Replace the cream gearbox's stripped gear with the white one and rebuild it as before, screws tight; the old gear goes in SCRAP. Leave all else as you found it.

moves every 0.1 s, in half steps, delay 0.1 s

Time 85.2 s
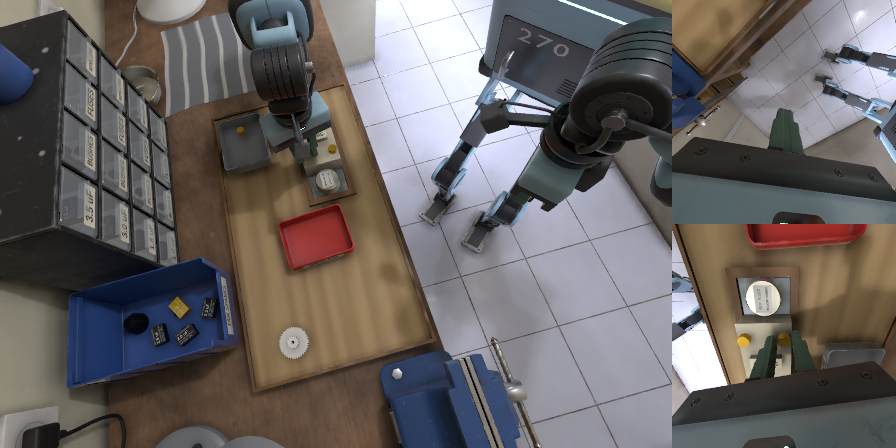C569 R473646341500600501407500464022e471577417 L555614301500600500559500581000e623572265

hold
R500500500500452500490e501496498
R500500500500404500500
R500500500502388501500
R497500501502388501495
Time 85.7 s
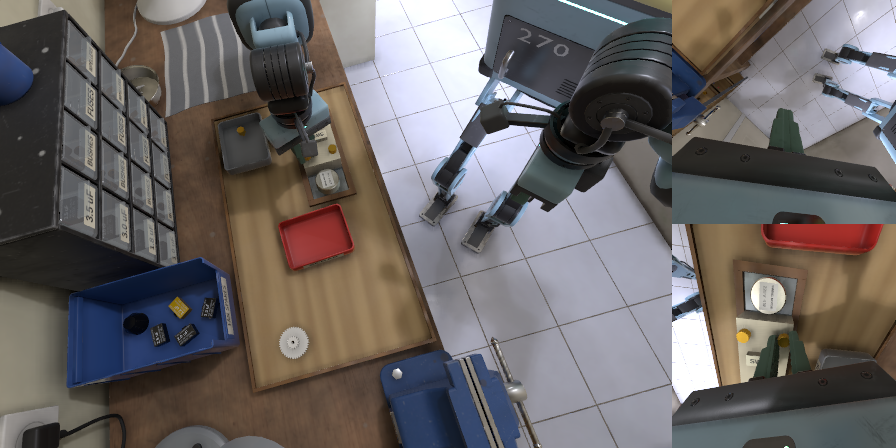C569 R473646341500600500431500428014e471578417 L555614301500600500559500581000e623572265

R497500501500388500500e501504503
R497500501499386502500
R498500499501388503500
R498500499501388503500e498502499
R498500499499388502500
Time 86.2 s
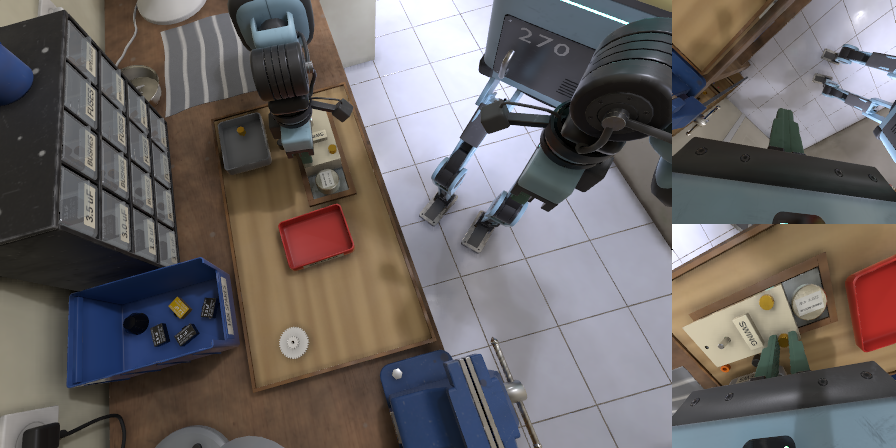C569 R473646342500600501540501408014e470579417 L555614301500600500559500581000e623572265

R498500499499388502500
R498500499500388500500e499502497
R498500499502386501500
R499500497501388503500
R499500497499388502500e499502504
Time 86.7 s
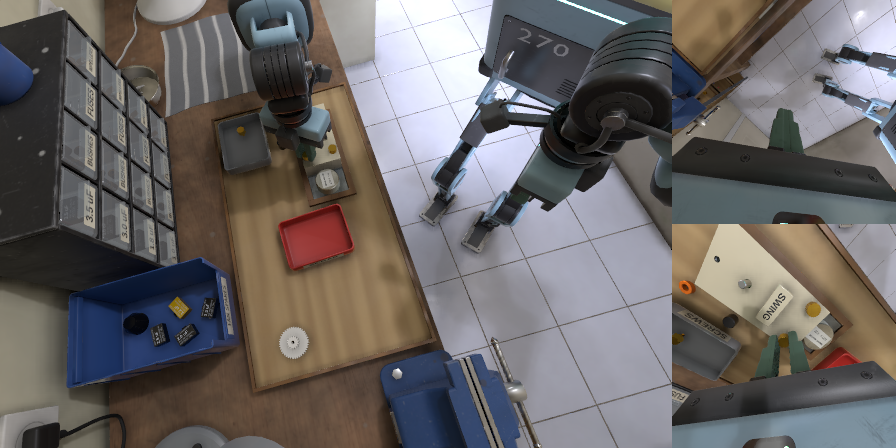C569 R473645342500600500600500491014e470580418 L555614301500600500559500581000e623572265

R499500497500386500500
R499500497500388500500
R499500497499388502500e500500500
R501500498499386502500
R501500498499388502500
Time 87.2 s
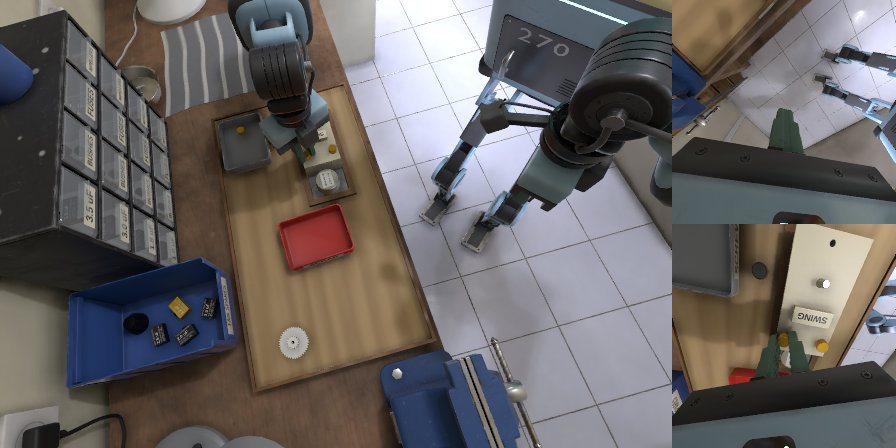C569 R473645342500600500555500583014e470581418 L555614301500600500559500581000e623572265

R501500498500388500500
R501500498500388500500
R501500498499388502500e500498500
R501500498499386502500
R501500498500386500500
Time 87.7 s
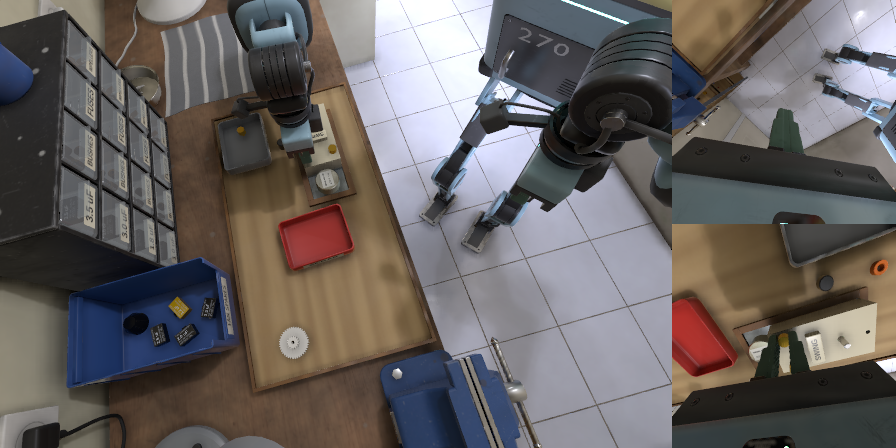C569 R473645341500600500453500588014e470582418 L555614301500600500559500581000e623572265

R500500500502388501500
R500500500502388501500e500500500
R500500500500390500500
R500500500500422500500
R500500500500466500500
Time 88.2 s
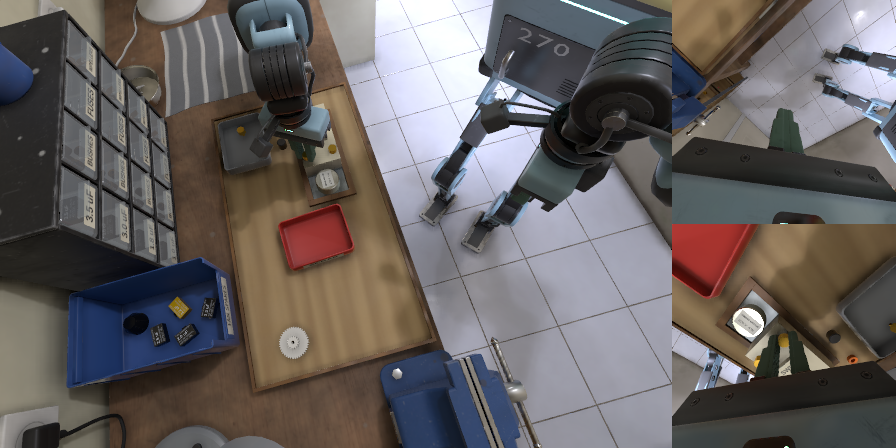C569 R473645341501600500401500512014e470583418 L555614301500600500559500581000e623572265

hold
hold
R500500500500548500510
R500500500500596500508e501492503
R500500500500612500500
